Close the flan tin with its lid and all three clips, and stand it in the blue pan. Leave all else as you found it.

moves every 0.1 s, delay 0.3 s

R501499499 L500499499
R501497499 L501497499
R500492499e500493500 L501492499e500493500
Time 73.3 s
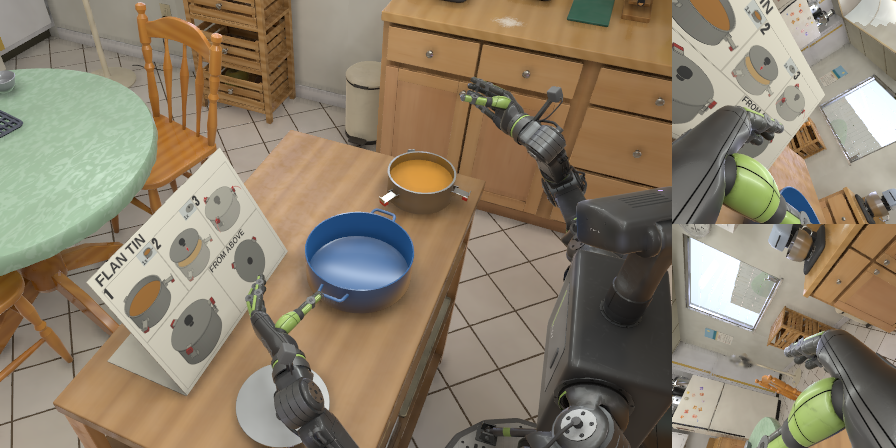C543 R576674548410483540537520591096t515488623i521606624m504606625r487607622l472604602e643737537 L476707427536491593593495463096t515512623i521394624m504394625r487393622l472396602e531755335

R500484499e500486500 L501485499e500485500
R501478498e500479500 L500478499e500480500
R501474498e502473501 L500474499e499477500
R500474499e502474501 L501474499e499477500
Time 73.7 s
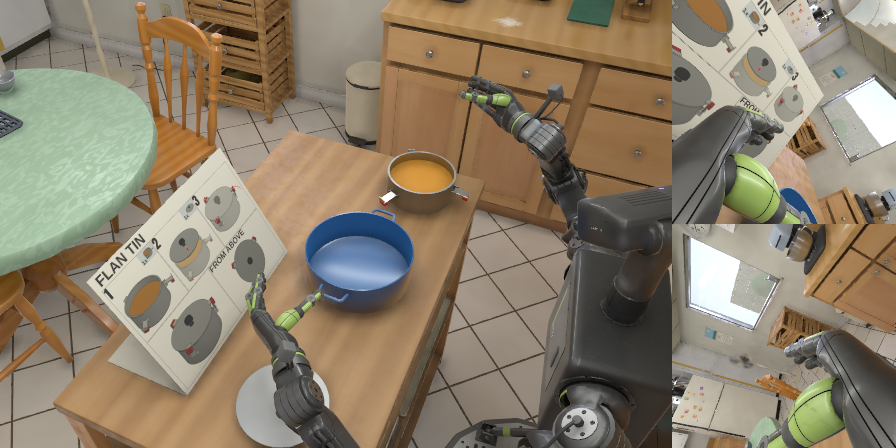C543 R576672548410483540537520591096t515488623i521606624m504606625r487607622l472604602e643736537 L476704427536491593593495463096t515512623i521394624m504394625r487393622l472396602e531754335

R501475499e501476501 L501476498e500478500
R501478499e500479500 L500479498e500480500
R501479499e500480500 L500479499e500480500
R500480498e499481500 L501480499e500480500
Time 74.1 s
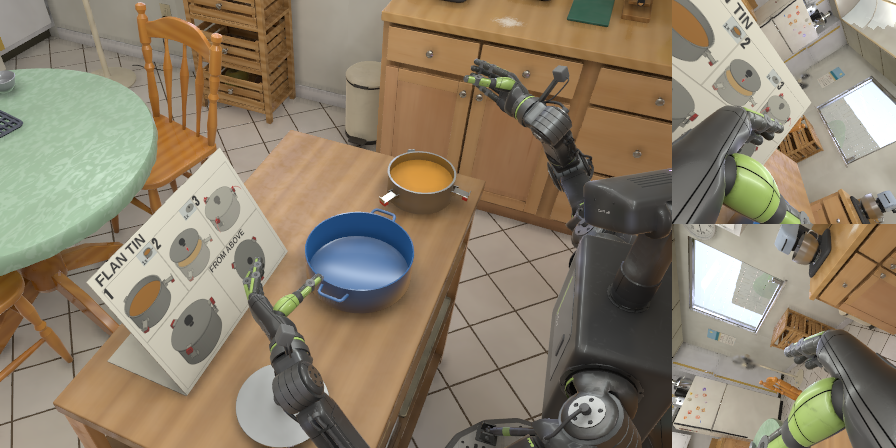C543 R576661548410483540537520591096t515488623i521606624m504606625r487607622l472604602e644725537 L476694427536491593593495463096t515512623i521394624m504394625r487393622l472396602e530744335

R500479498e499480500 L501479499e500480500
R501479499e499482500 L501480499e500481500
R501480499e500483500 L501481499e500481500
R501480498e500481500 L501480499e500481500
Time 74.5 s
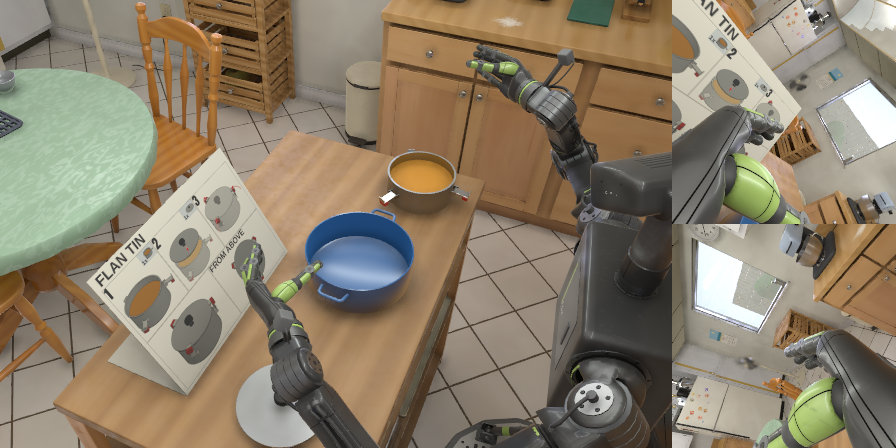C543 R575652548410483540537520591096t515488623i521606624m504606625r487607622l472604602e644716537 L476685427536491593593495463096t515512623i521394624m504394625r487393622l472396602e530735335

R501481498e500483499 L501481498e501482500
R501486499e498491498 L501486498e502485500
Le502492500
hold
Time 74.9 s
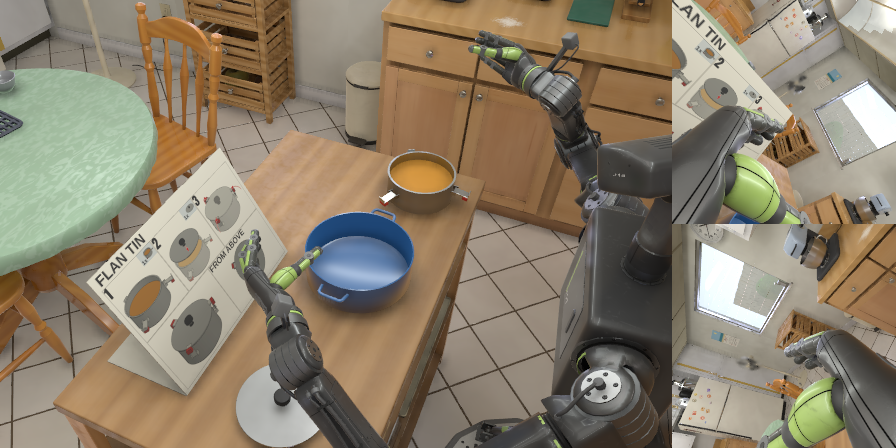C543 R575644548410483540537520591096t515488623i521606624m504606625r487607622l472604602e643707537 L476677427536491593593495463096t515512623i521394624m504394625r487393622l472396602e530726335

hold
hold
hold
R501498498 B500500501
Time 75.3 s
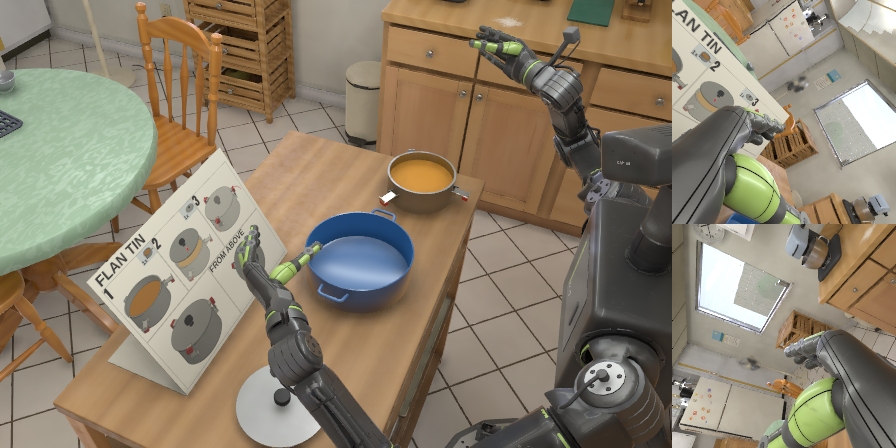C543 R575642548410483540537520591096t515488623i521606624m504606625r487607622l472604602e643705537 L476675427536491593593495463096t515512623i521394624m504394625r487393622l472396602e531723335

B498499507
B494498518
B490497531
B486496543
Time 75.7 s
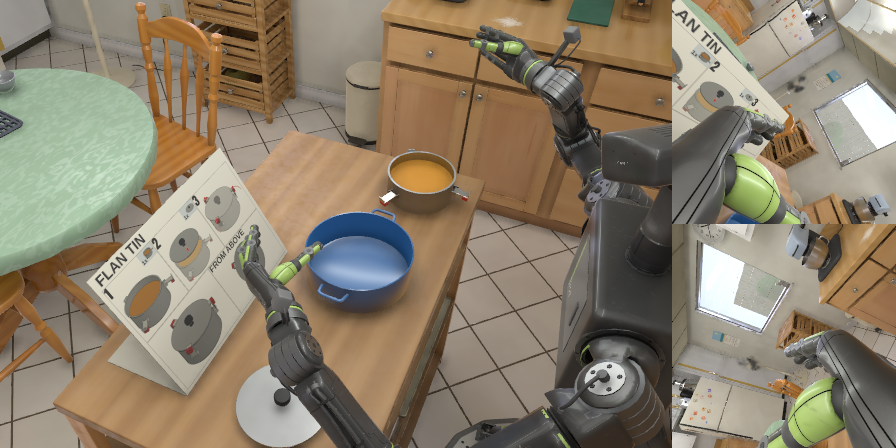C543 R575642548410483540536520591096t515488623i521606624m504606625r487607622l472604602e643705537 L476675427536491593593495463096t515512623i521394624m504394625r487393622l472396602e531723335

B483495554
B480494562
B478493569
B477492573
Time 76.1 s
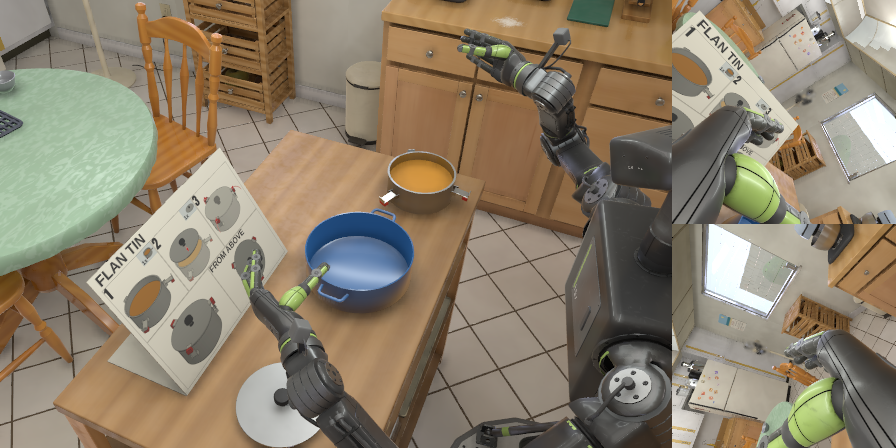C543 R565642541406483530526520594096t515488623i521606624m504606625r487607622l472604602e635705538 L479674410526491596596495473096t515512623i521394624m504394625r487393622l472396602e542723327

B477492575
B477492574
B477493571
B479493566
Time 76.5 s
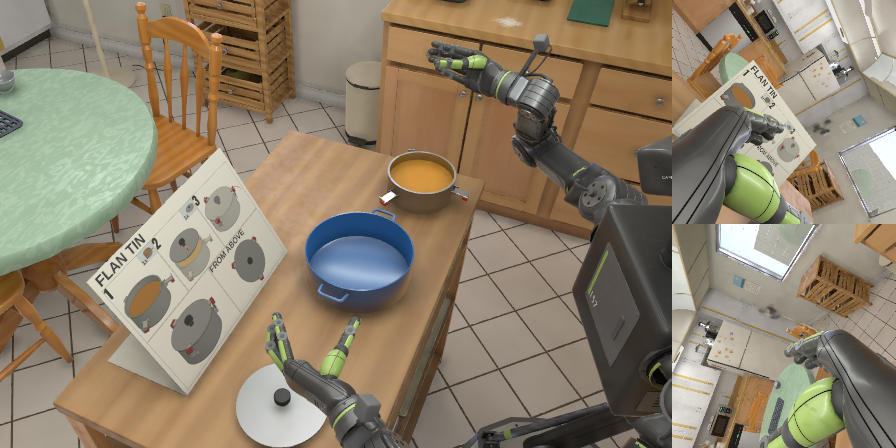C543 R548642526402483509506520598096t515488623i521606624m504606625r487607622l472604602e618705537 L492674379505491599600495494096t515512623i521394624m504394625r487393622l472396602e569723312

B482494558
L500499500 B485495548
B488497537
B492498526
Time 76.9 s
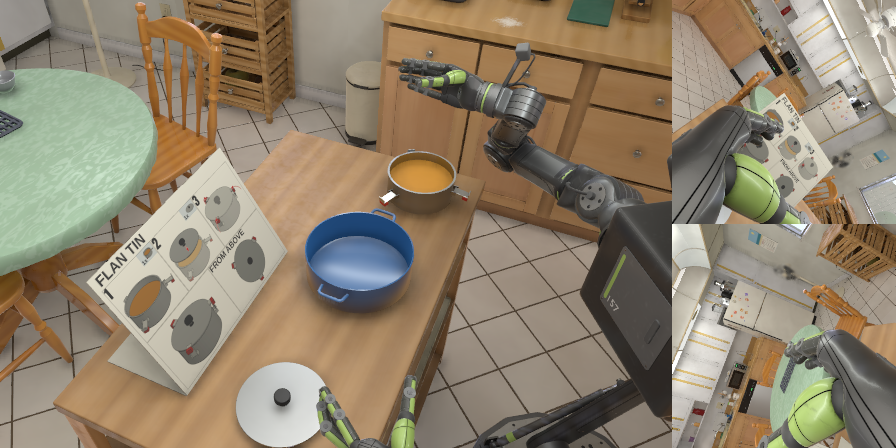C543 R535641507402483489485520597096t515488623i521606624m504606625r487607622l472604602e600705532 L510674352484491598599495515096t515512623i521394624m504394625r487393622l472396602e601723302

B496499513
hold
hold
hold
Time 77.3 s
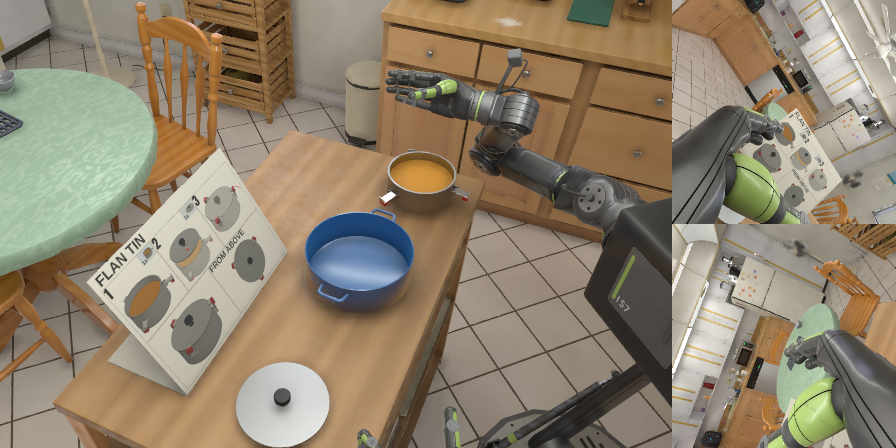C543 R530642497404483479475520595096t515488623i521606624m504606625r487607622l472604602e590705528 L521674341474491596597495526096t515512623i521394624m504394625r487393622l472396602e619722300

hold
hold
hold
Rr500497501
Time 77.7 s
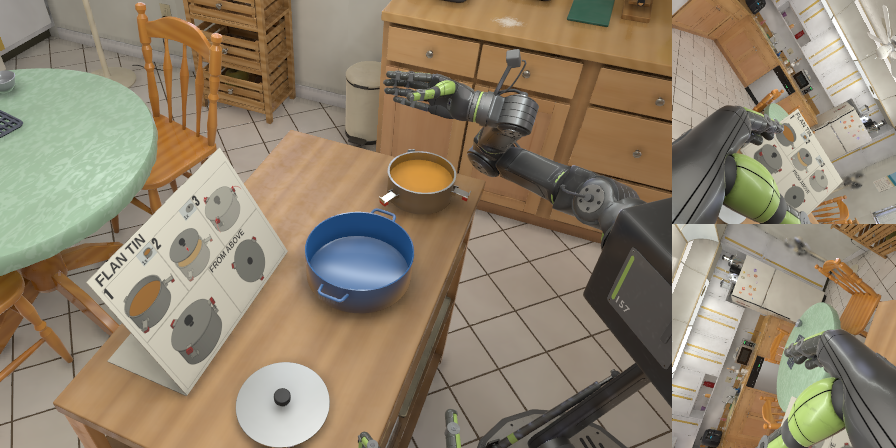C543 R529642497404483479475520595096t515488623i521606624m504606625r487607622l472604602e590705528 L521675341474491596597495526096t515512623i521394624m504394625r487393622l472396602e620722300

Ri501500500m501500500r500476499l501488505
Ri502500500m502500500r501442481l505457504
Rr502440455l507437481
Ri502500500r502462451l505450456
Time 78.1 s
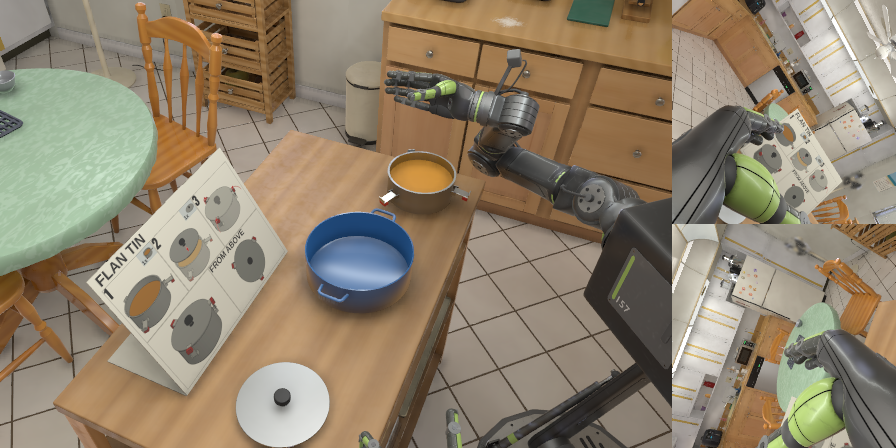C543 R529642497404483479475520595096t515488623i521606624m504606625r487605622l472604602e590705528 L521674341474491596597495525096t515512623i521394624m504394625r487393622l472396602e620723300

Rr501489467l503478458
Rr501499488l501498477
Rl500501492
R500500498501499500500t500508501i500489501m500492500r500501496l500501495
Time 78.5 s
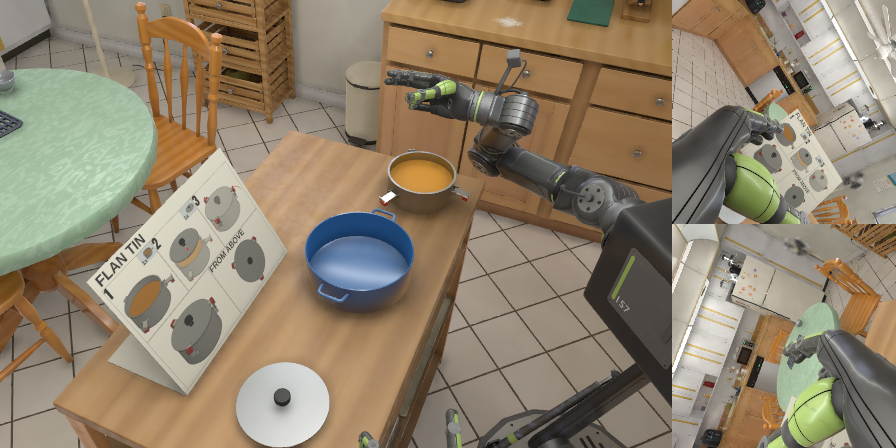C543 R529642497404483479475520595096t515488623i524605624m506606625r489540576l478538575e590705528 L521674341474491596597495525096t515512623i521394624m504394625r487393622l472396602e620723300

R497505492503497499500t500512501i500485501m500488500
R493512485506494498500t500513501i500487500m500488500r500500497
R488520476511490497500t500512500i500489500m500488500
R484527470514487496500t500513500i500489500m500488500
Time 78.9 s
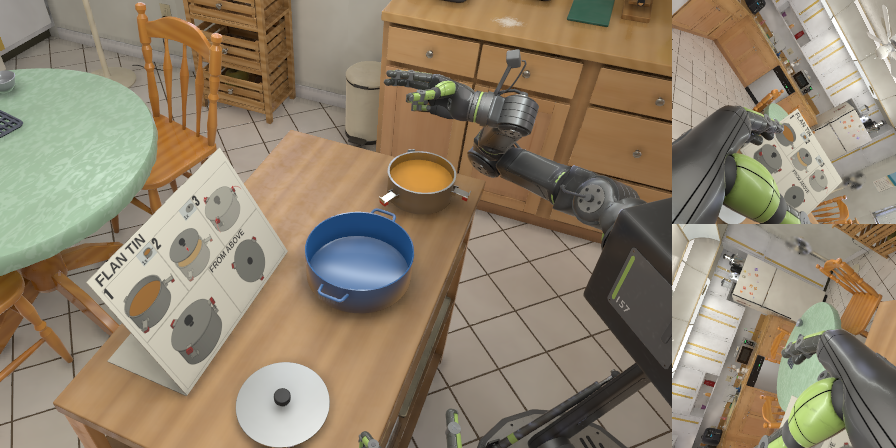C543 R529642496404484477474519595093t515492624i524599626m506602625r490540568l478539560e590705528 L521674341474491596597495525096t515512623i521394624m504394625r487393622l472396602e620722300

R482529467515486496500t500511500i500495500m500488500e508520496
R481529465515485496500t500505500i500496500m500495500e509513499
R481529465515485495500t500501500i500499500m501500500
R481530465515485495500t500508499i499494499m500497499r500500498l501500499
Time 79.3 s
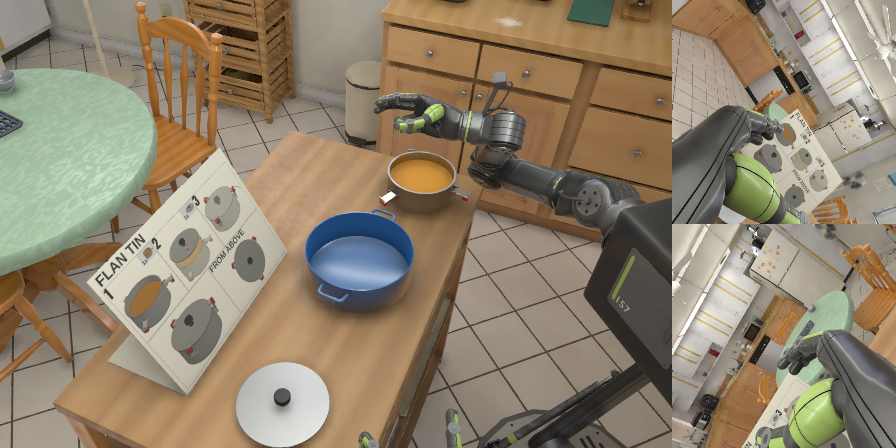C543 R522653485408494460460505592061t515508624i524583625m506586625r490540566l478539559e591713525 L521674341474491596597495526096t515512623i521394624m504394625r487393622l472396602e620722300

R480530465515485495500t500501500i500499500m500499500r500500499l501500500
R479529464515485495500t500510499i500495500m500493499r500500498l500500499e498491503
R480528464516485496500t500498500i500502500m500499500r500500501l500500501e495488503
R480529464516485496500e489490498
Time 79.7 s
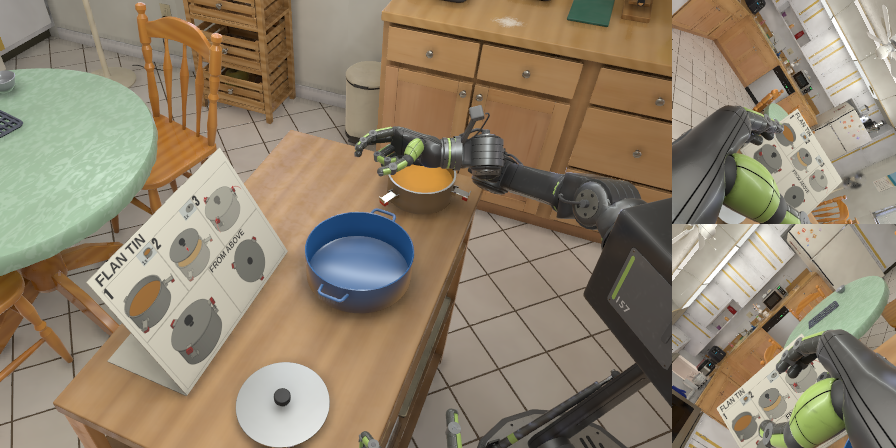C543 R514667469420512442440489580050t515515624i523579625m506582625r490540565l479539559e594717525 L521674341474491596597495525096t515512623i521394624m504394625r487393622l472396602e620723300

R480529464515486495500
R479528464515486495500
R479528463515485495500
R480529463516485495500
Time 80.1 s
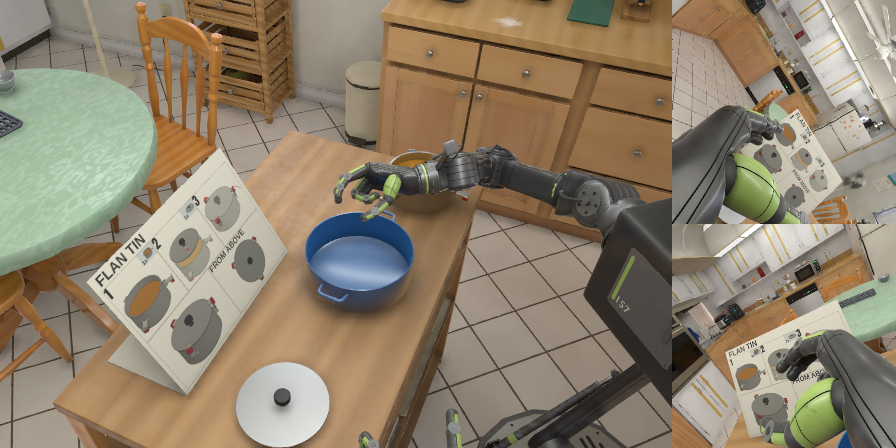C543 R505682453436532431424477560050t515515624i523580625m506579625r490540566l479539559e591714525 L521674341474491596597495526096t515512623i521394624m504394625r487393622l472396602e620723300

R480529463516485496500
R479528462515485496500
R479528462515485495500
R479529462516485495500
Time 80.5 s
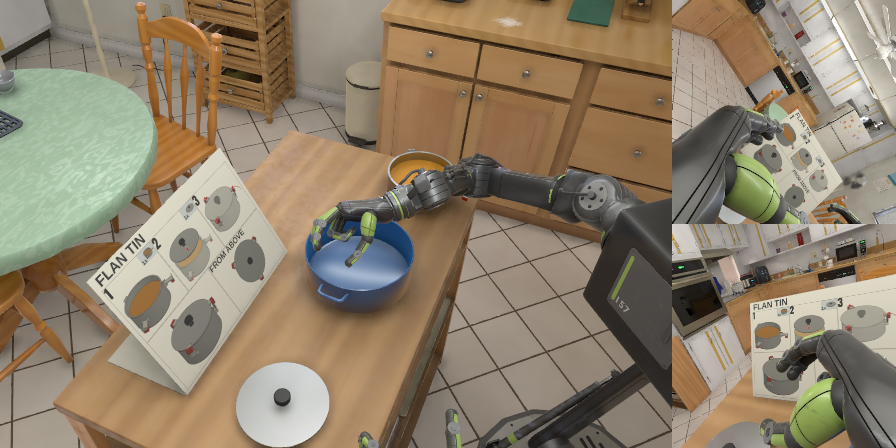C543 R496696437455553429411472536051t515514624i523581625m506580625r490540566l479539560e581714518 L521674341474491596597495526096t515512623i521394624m504394625r487393622l472396602e620723300

R479529462516486496500
R480529462515486496500
R480529462516486495500
R481527464515486496500
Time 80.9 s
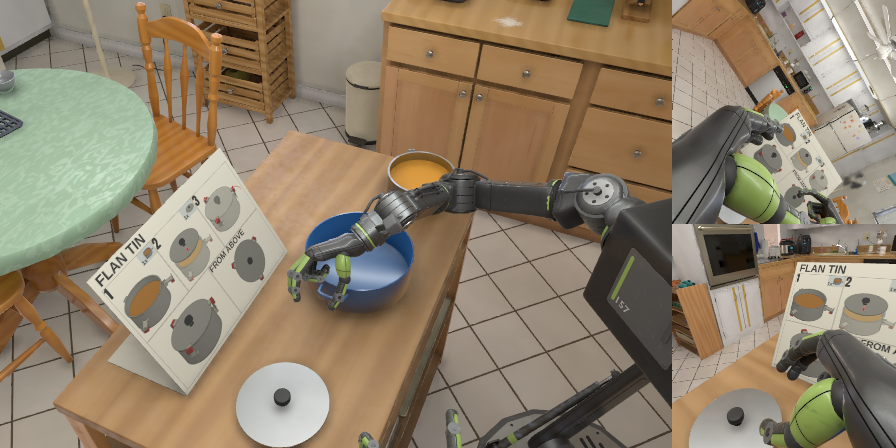C543 R486710421475572435404474508051t515514624i523581625m506580625r490540566l479539560e569715505 L521674341474491596597495526096t515512623i521394624m504394625r487393622l472396602e620723299

R485520471511489497500
R489515479509492498500
R491512482508494498500
R491512483507494498500
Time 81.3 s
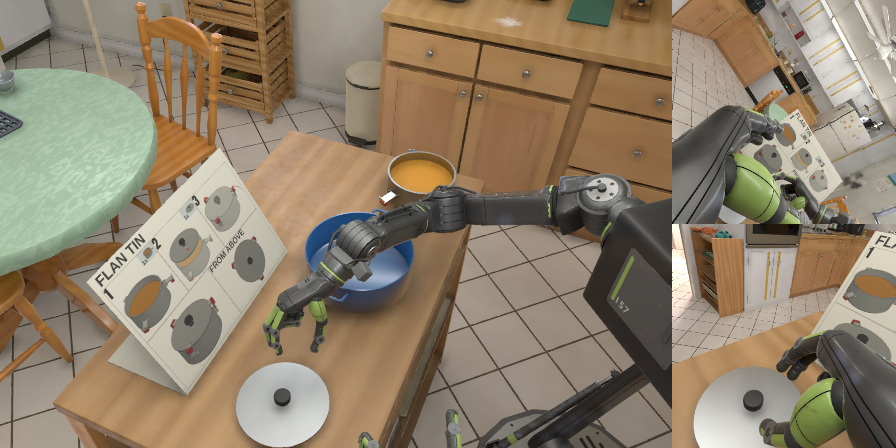C543 R478724405493586449403482483051t515514624i523581625m506580625r490540566l479539560e558712487 L521674340474491596597495526096t515512623i521394624m504394625r487393622l472396602e620723299

R492513483507494498500
R493510486506495499500
R497504493503497500500
R500500499
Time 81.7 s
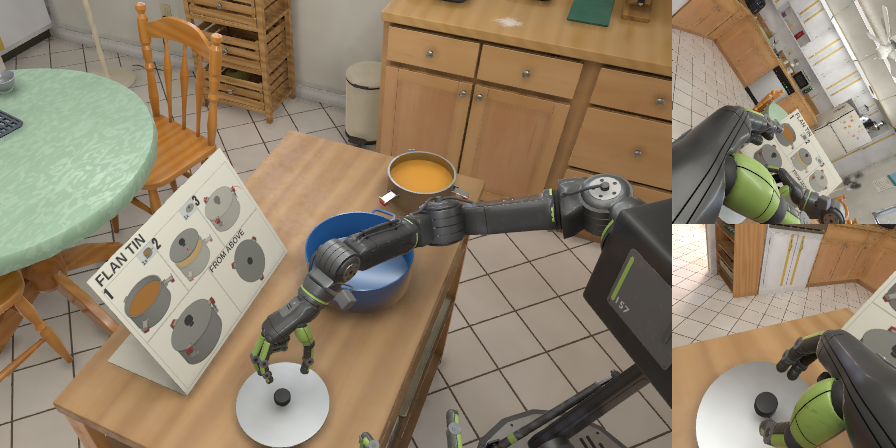C543 R474731398501591459405488471051t515514624i523581625m506580625r490540566l479539560e554709474 L521674340474491596597495526096t515512623i521394624m504394625r487393622l472396602e620723299

hold
hold
hold
hold
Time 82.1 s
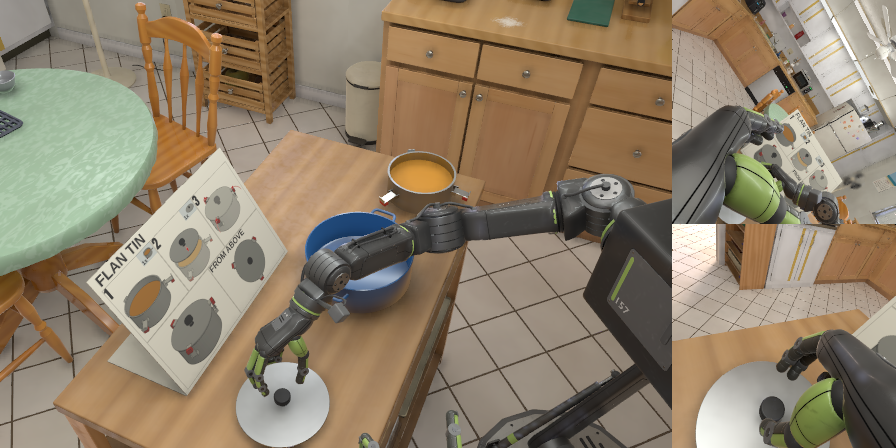C543 R472733395503593463406490467051t515514624i523581625m506580625r490540566l479539560e552707467 L521674340474491596597495525096t515512623i521394624m504394625r487393622l472396602e620723299

hold
R502498501
hold
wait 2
R500504501t500505500i500492500m500496500
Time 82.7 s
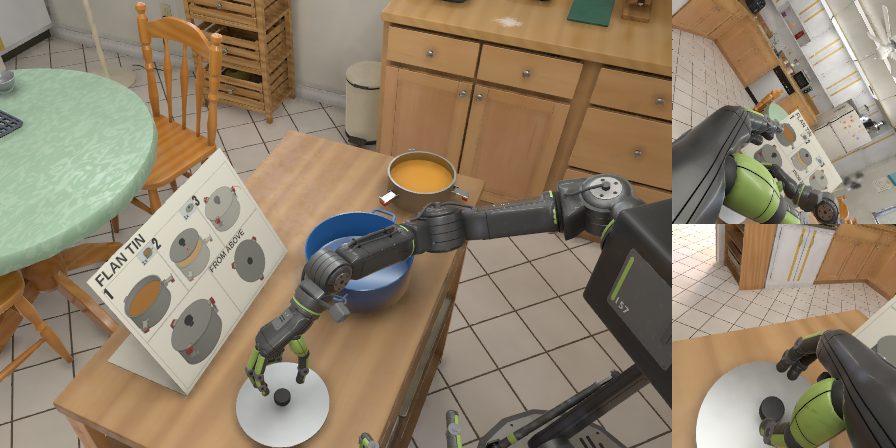C543 R472733395503593463406490467051t515514624i523581625m506580625r490540566l479539560e552707467 L521674340474491596597495525096t515512623i521394624m504394625r487393622l472396602e620723299

R498511501i500490500
R498518501i500496500m500496500
R499522501t500504500i500496500m500496500
R500520501m500496500
R501514501t500503500m500496500
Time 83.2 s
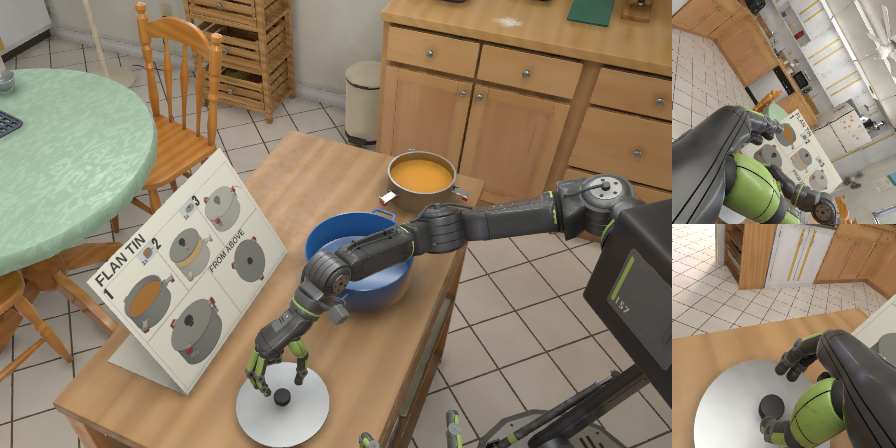C543 R472735395503593463406490467043t515517624i523574625m506577625r490540566l479539560e553708467 L521674340474491596597495525096t515512623i521394624m504394625r487393622l472396602e620723299

R501506501t500499500i500501500m500501500
R501501501t500508499i500497500m500497500r500500499l500500499
Rt500502500i500499500m500498500r500501500l500499500
Rt500509498i500496499m500495499r500500499l500500499
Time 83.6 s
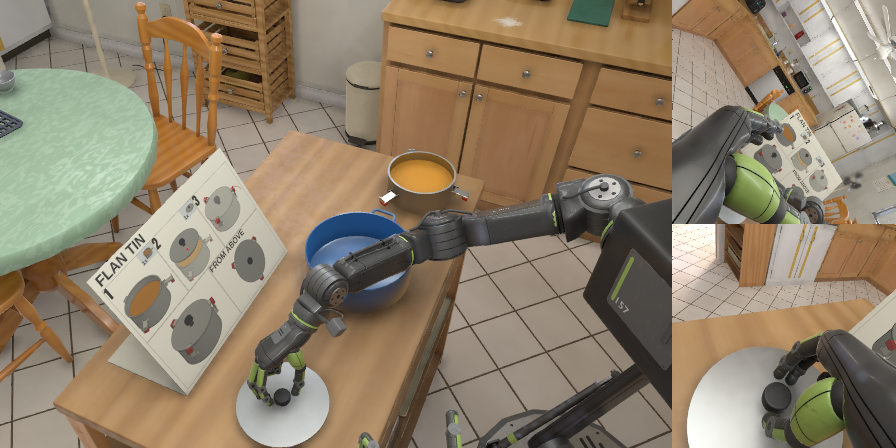C543 R471744395503593463406490467036t515521624i523571625m506572625r490540566l479539560e554712466 L521674340474491596597495525096t515512623i521394624m504394625r487393622l472396602e620723299

Rt501518496i499491498m500491497r500500497l500500497
Rt501510498i500494499m500495499l501501497
Rt501506499r500500497
R501497501t501506499r500500497l501501498
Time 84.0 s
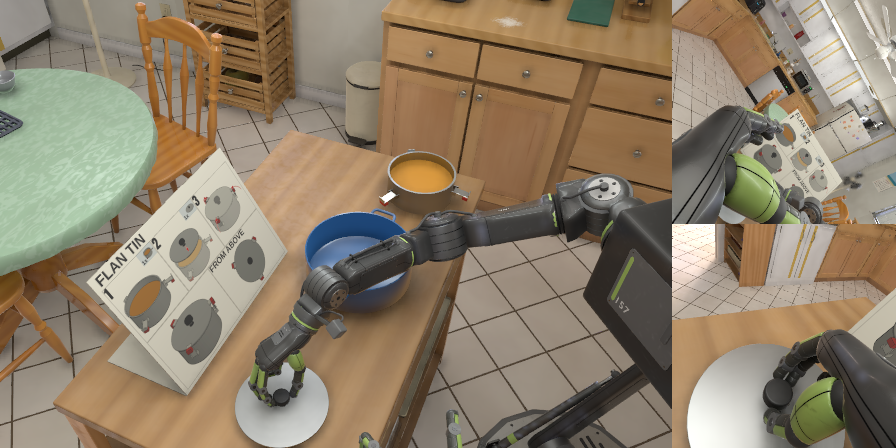C543 R471745395503593463406490467029t515525624i523569625m506570625r490540566l479539559e554712466 L521674340474491596597495525096t515512623i521394624m504394625r487393622l472396602e620723299

R502489501t501509498i499493499m500495499l500500498
R503479503500501500500t501510498i499493499r500500497l500500498
R509469514500503500500t501511498i499493499m500495499r500500497l500500498e498489519
R516463526500506500500t501512497i499492498l500501498
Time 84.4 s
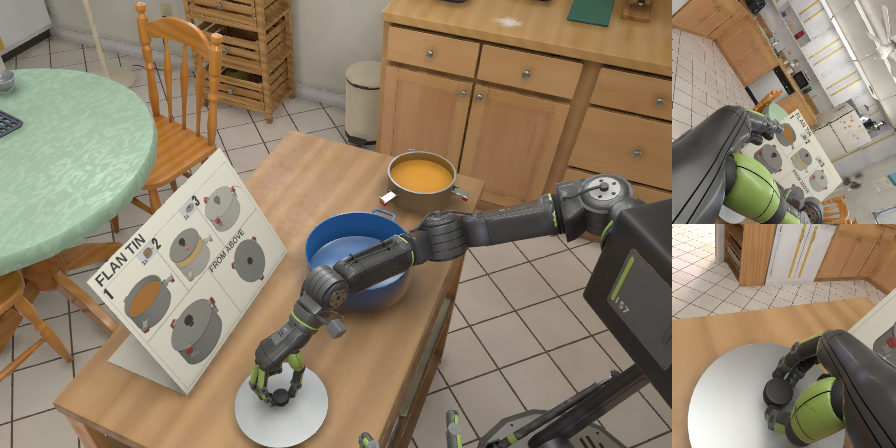C543 R471744395503593463406490467025t515527623i524568625m506567624r490540562l479540556e554712466 L521674340474491596597495525096t515512623i521394624m504394625r487393622l472396602e620723299

R522463535500508500500r500501498l500501498
R525465538500509500500t501513497i499491498m500494499r500501498l500501498
R525467539500509499500
R525468539500509499500
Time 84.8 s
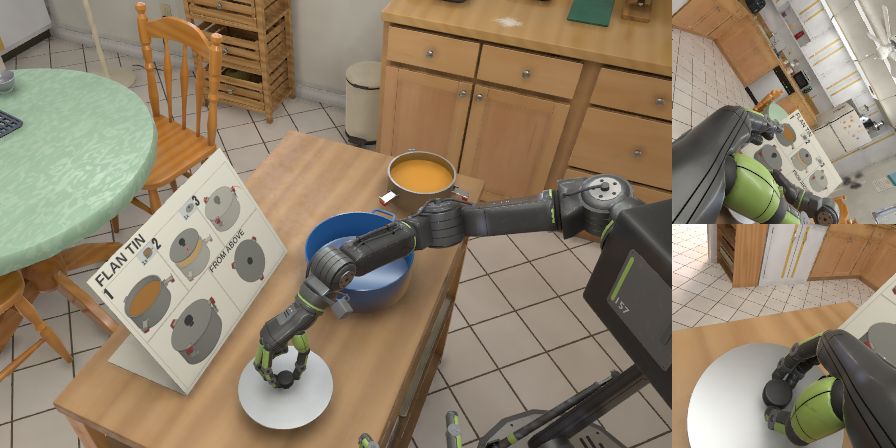C543 R474733401501593463405490472025t515527624i524567625m506566625r490540559l479540553e554708475 L521674340474491596597495525096t515512623i521394624m504394625r487393622l472396602e620723299

R526471541500509499500t502514497m500495498r499501499
R527474542500510499500
R529478544500511499500
R530483545500511500500t503514496i498493498r500502499e523489538
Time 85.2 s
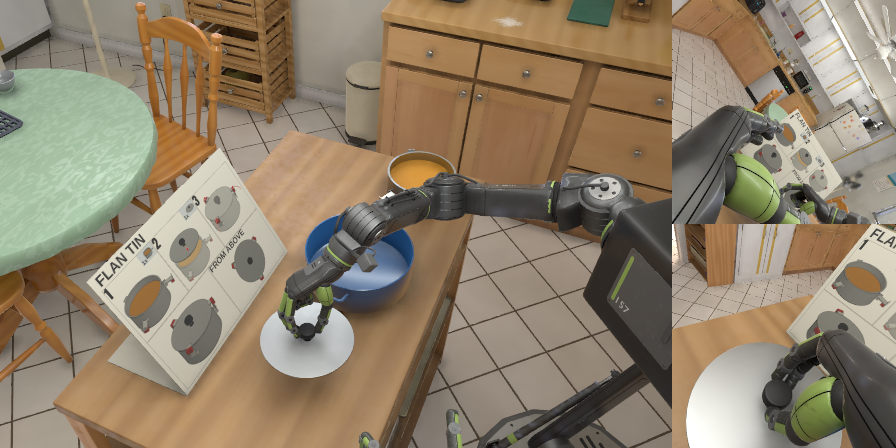C543 R485719417496593463402490486024t515527624i524566625m506566625r490541557l478541551e558706492 L521674340474491596597495525096t515512623i521394624m504394625r487393622l472396602e620723299

R530489546500511500500e528488540
R530493547500511499500
R530498548500511499500
R530501547500511499500
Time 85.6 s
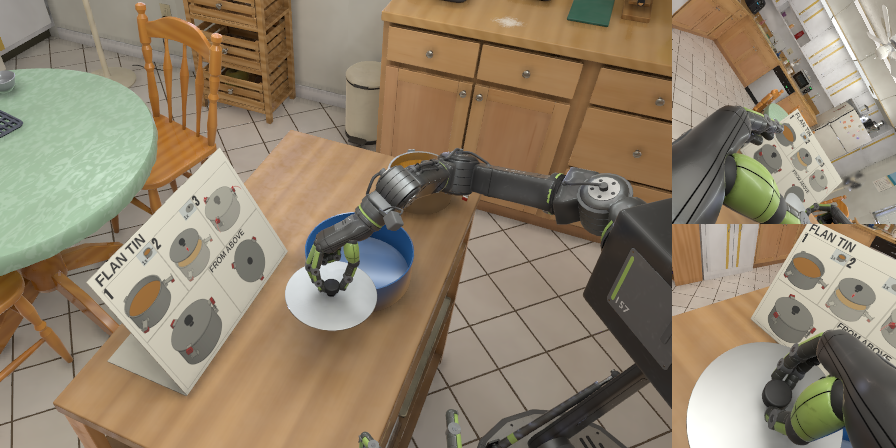C543 R497710436490593464401490502024t515527624i524566625m506566625r490542556l478541551e567702509 L521674340474491596597495525096t515512623i521394624m504394625r487393622l472396602e620723299

R531503547500511499500
R531504546500511500500
R531505546500511500500
R530505545501511499500
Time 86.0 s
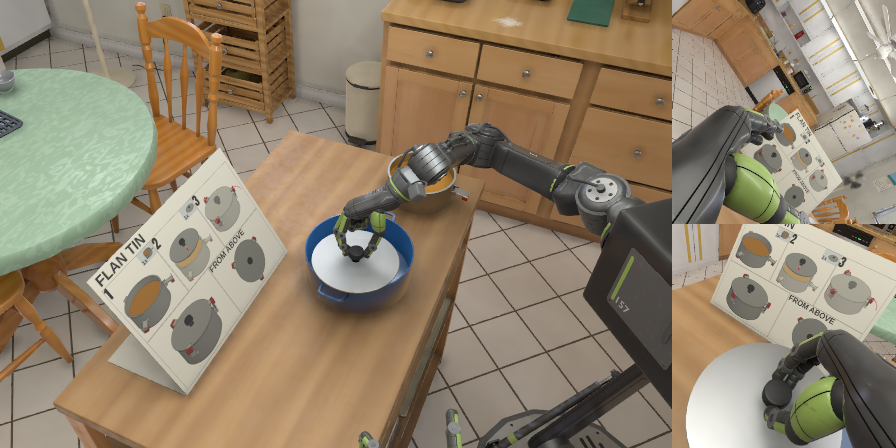C543 R510709457484593466402490519024t516527624i523567625m506566625r490543556l478541551e584695526 L521674341474491596597495525096t515512623i521394624m504394625r487393622l472396602e620723299

R530505545501511499500e558456509
R530505546500511500500e560462503
R530504546500511500500
R531504546500511499500
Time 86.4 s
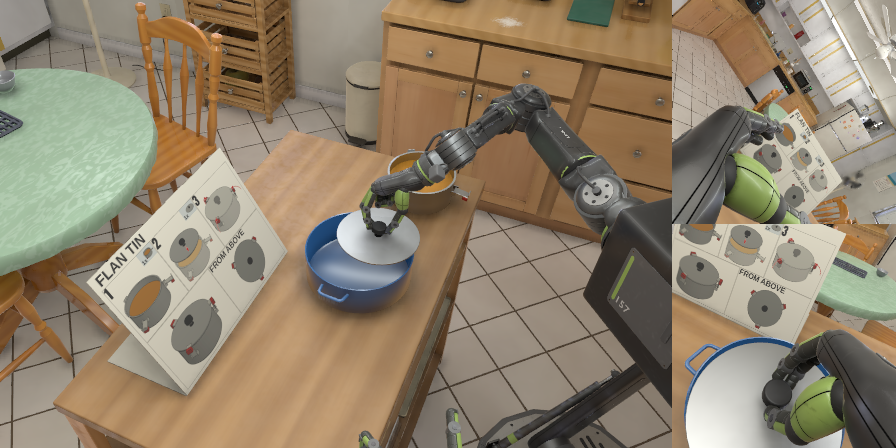C543 R523711477478593469407490535024t516527624i523567625m506566625r490543556l478541551e610677538 L521674341474491596597495525096t515512623i521394624m504394625r487393622l472396602e620723300

R530505546500512499500
R530505545501512500500
R530505545501511500500
R530504545500511500500
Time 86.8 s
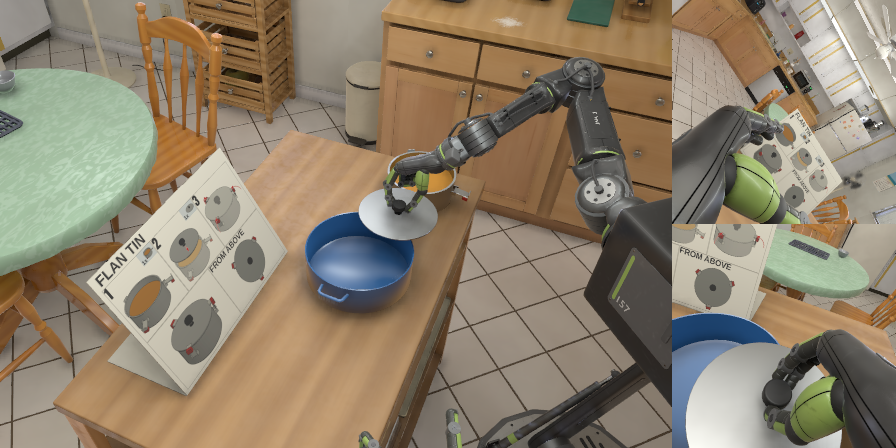C543 R535714497474593473414491550024t516527624i523567625m506566625r490543556l478541551e635663537 L521674341474491596597495525096t515512623i521394624m504394625r487393622l472396602e620723300

R530504546500511500500t500514496i499492498
R529505545500511499500
R529505544501511499500
R528505543501511500500e523501488
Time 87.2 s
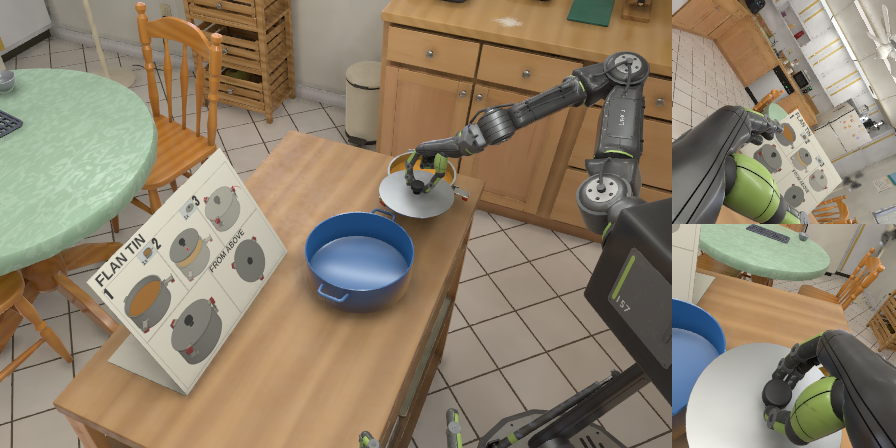C543 R548717518469592478424490564024t516527624i523567625m506566625r490543556l478541551e654657531 L521674341474491596597495525096t515512623i521394624m504394625r487393622l472396602e620723300

R522503535500509500500e519512494
R515501524500506500500e517530501
R508500512e512526502
R503499503501501499500e504511501
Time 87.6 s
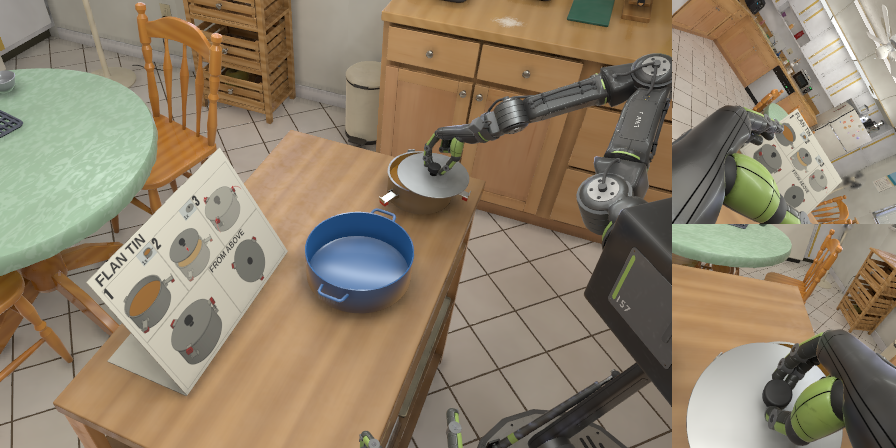C543 R561720538466593483436490576024t515527624i523567625m506566625r490543556l478541551e666656525 L521674341474491596597495525096t515512623i521394624m504394625r487393622l472396602e620722300

R500499499501501499500e500502501
Rt502513497
hold
hold
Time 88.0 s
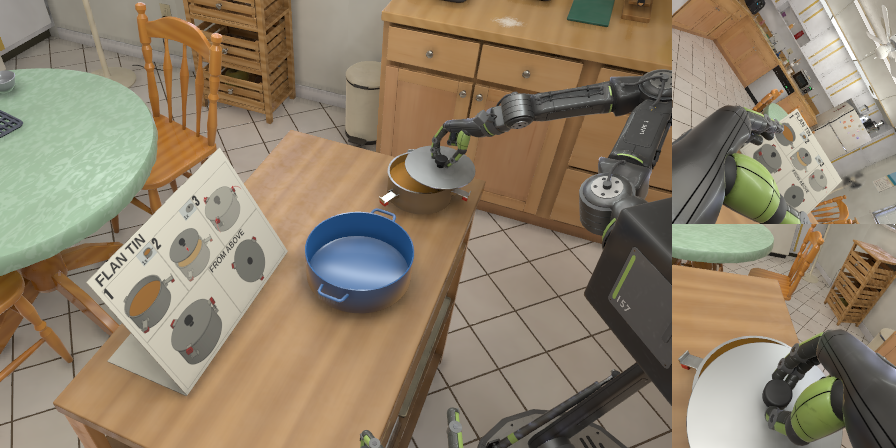C543 R566720545465593485440490580024t515527624i523567625m506566625r490543556l478541551e672665525 L521674341474491596597495525096t515512623i521394624m504394625r487393622l472396602e620723300

hold
R500498498
hold
R500498498
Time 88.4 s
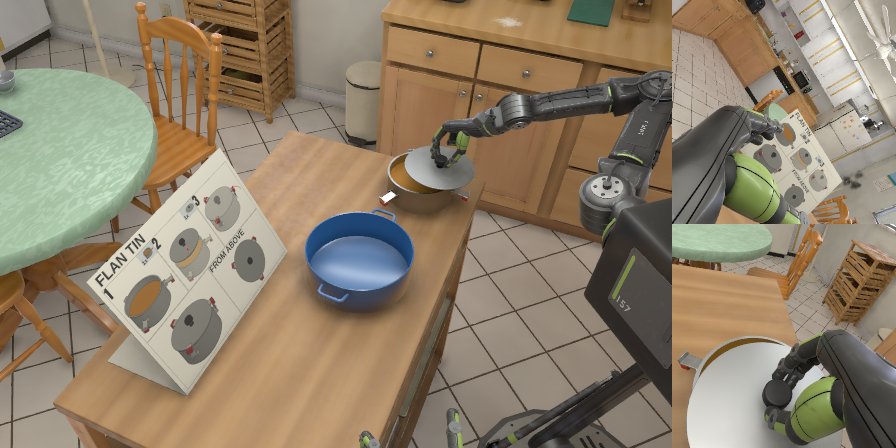C543 R565720545466593486441490580024t515527624i523567625m506566625r490543556l478541551e671665525 L521674341474491596597495525096t515512623i521394624m504394625r487393622l472396602e620723300

hold
hold
R494500502500500498500
R486501505499500495500
R480503508499500493500
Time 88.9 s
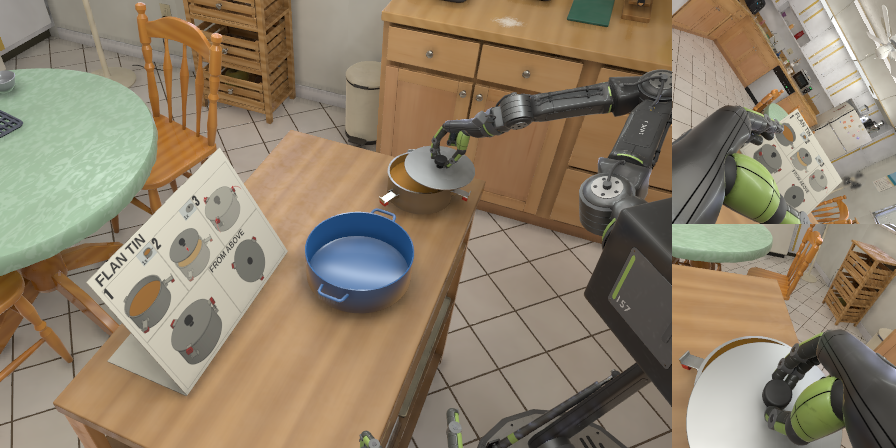C543 R565720544466593486441490580024t515527624i523567625m506566625r490543556l478541551e671665525 L521674341474491596597495525096t515512623i521394624m504394625r487393622l472396602e620723300

R478504509500500492500t503514496
R484506505500500494500
R492507501
R496504500
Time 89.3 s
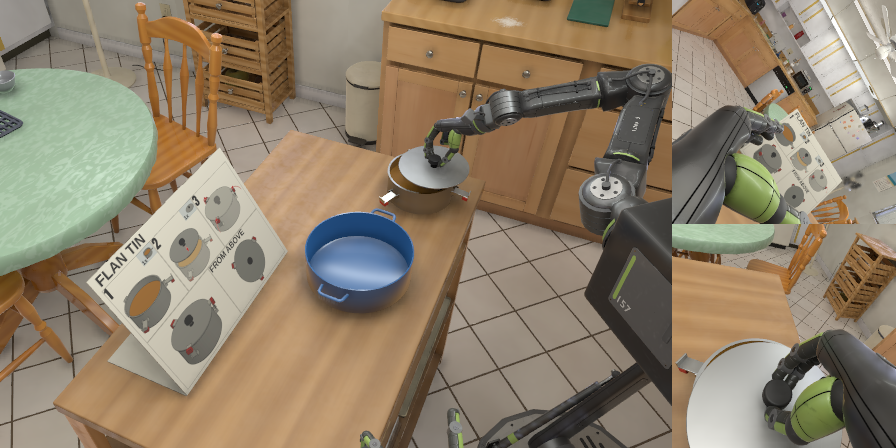C543 R560721546472595485440495580024t515527624i523567625m506566625r490543556l478541551e664663529 L521674341474491596597495526096t515512623i521394624m504394625r487393622l472396602e620723300

R495501500500500502500
R497501499500500503500
R500503499501500504500
R503505499501500505500
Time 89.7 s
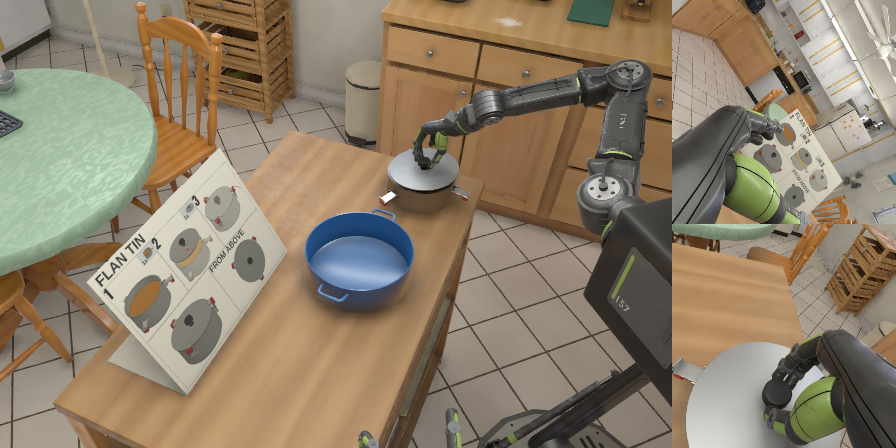C543 R555724548477596484440499580024t516527624i523567626m506566625r490543556l478541551e656662532 L521674341474491596597495525096t515512623i521394624m504394625r487393622l472396602e620723300

R503505499500500505500
R502503499500500503500
hold
R501500499
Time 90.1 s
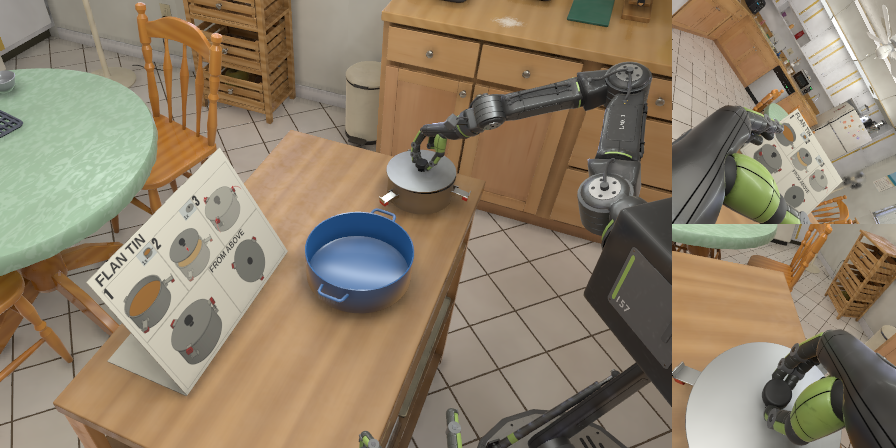C543 R554726548471595485440495580024t516527624i523567626m506566625r490543556l478541551e657664532 L521674341474491596597495526096t515512623i521394624m504394625r487393622l472396602e620723300

Rt501513497
Rt500510498i499494499m500496499
Rt500503499i500498499m500499499
R501499499t500499500i500501500m500501500
R501498499t500497500i500503500m500503500
R501496499t500495500i500505500m500505500
R501489499t500491500i500509500m500510500r500498504l500500503
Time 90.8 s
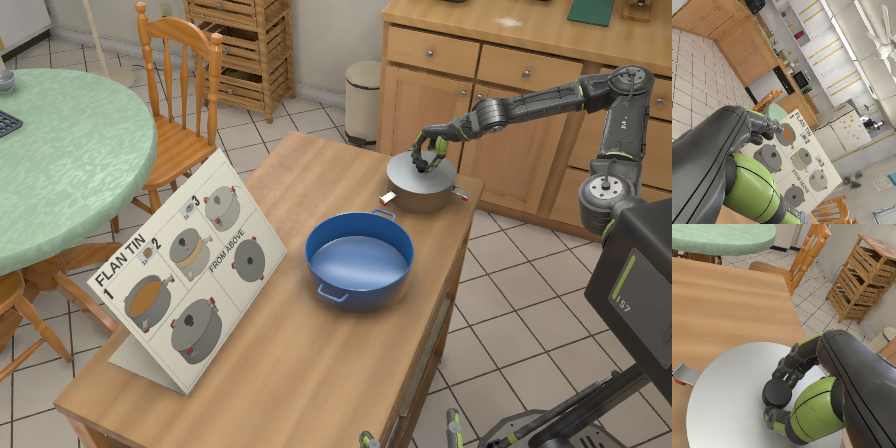C543 R555727548469594485440493580026t516527624i524568625m506566625r490543556l478541551e659666532 L521674341474491596597495525096t515512623i521394624m504394625r487393622l472396602e620723300

R500480499t499493500i500507500m500508500l500499503
R500476499i500503500m500504500r500498507l501498506
R501478499r500500504
R501486499r500500502l500500503
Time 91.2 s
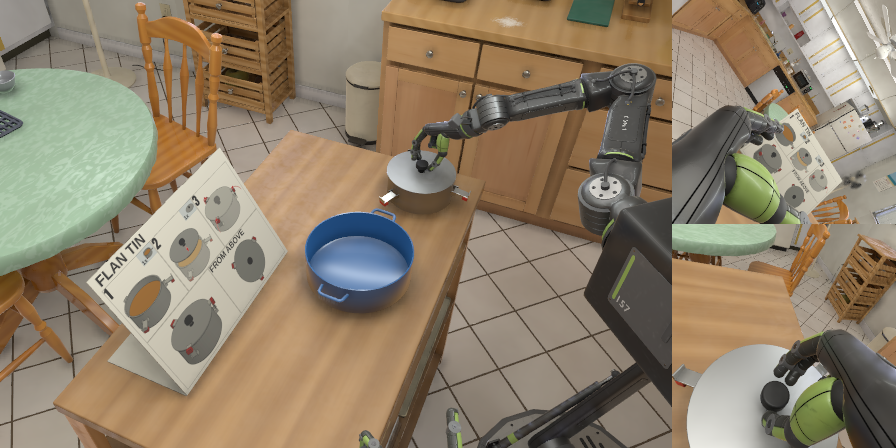C543 R555724548469594485440493580040t516520624i524575626m506574625r490542558l478541552e659665532 L521674341474491596597495525096t515512623i521394624m504394625r487393622l472396602e620723300

Rr500500502l500500502
R500499499r500500502l500500502
hold
Rt508495500i497494500m498493500r500496502l502497502
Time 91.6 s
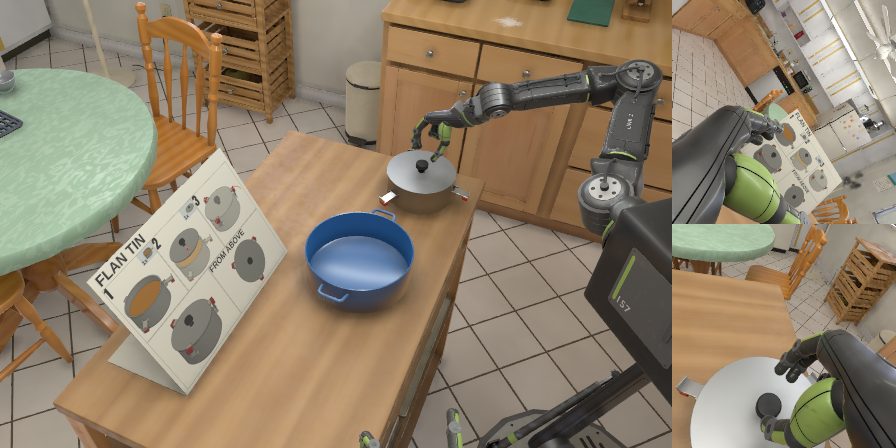C543 R555717548469594485440493580044t515517624i524576626m506576625r490541563l478540557e660661530 L521674341474491596597495525096t515512623i521394624m504394625r487393622l472396602e620723300

Rt517495500i498492501m497492502r499500507l501501507
Rt516495500i499490500m498489500r499501509l500501508
Rt515498499i500488499m499488498r499502509l498501508
Rt514499498i499487498m500487496r499503509l498502508
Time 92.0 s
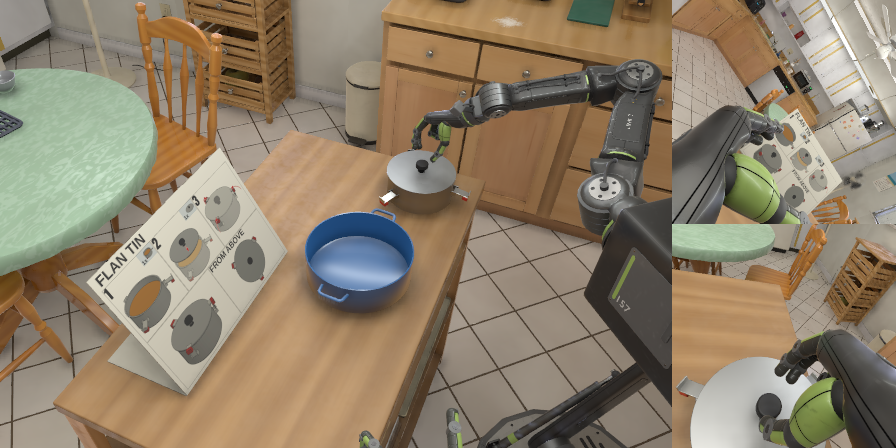C543 R555717548469594485440493580043t519515624i522573626m505573625r490539566l479538560e660661530 L521674341474491596597495525096t515512623i521394624m504394625r487393622l472396602e620723300

Rt513500497i499487497m501487496r499504509l499503508
Rt512500497i499487496m501488496r499505509l499504508
Rt512500497r500506509l499505508
Rt512500497r500506509l500506508
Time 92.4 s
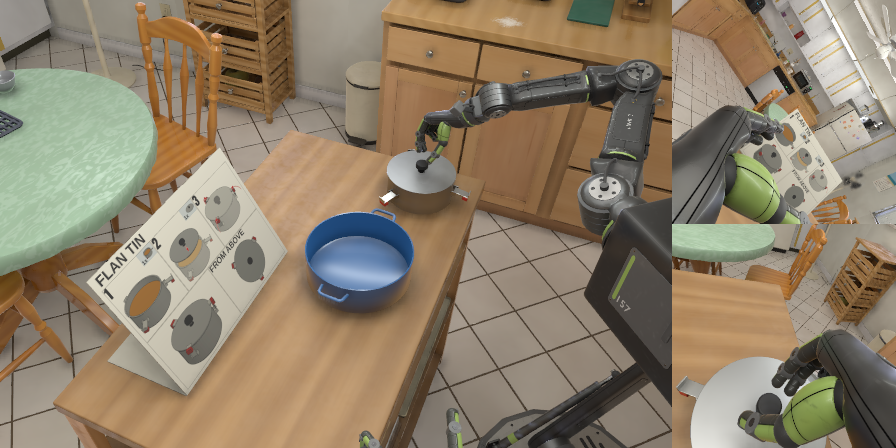C543 R555717548469594485440493580032t540511623i521559625m504558623r489542578l477540571e660661530 L521674341474491596597495525096t515512623i521394624m504394625r487393622l472396602e620723300

Rt511501496r500507509l500507507
Rt511501495i500499500r500508508l500507507
Rt511502495r500509508l500508507
Rt510501495r500510507l499509506
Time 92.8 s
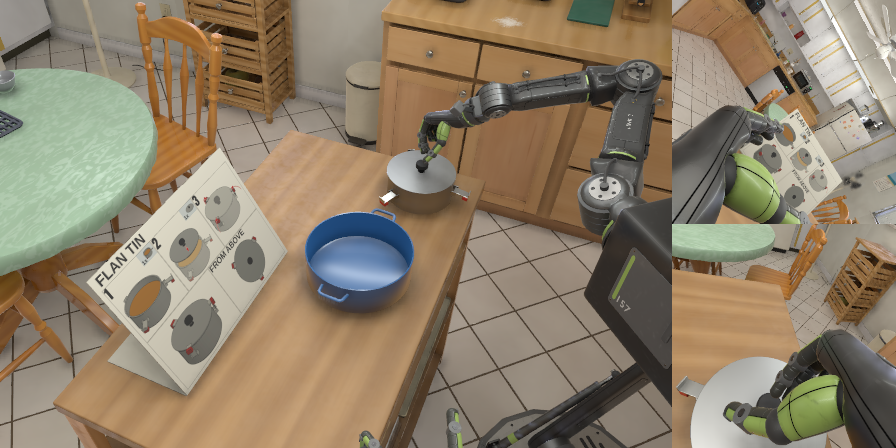C543 R555717548469594485440493580022t555511619i521548621m505548620r488549590l476546581e660661530 L521674341474491596597495525096t515512623i521394624m504394625r487393622l472396602e620723300

R500499500t510502495r499511507l499509505
R499500507500502498500t510502494r499511506l499510505
R497503516500503495500t510502494r499512505l499510504
R494506528500505491500t509502494r499513504l498511503
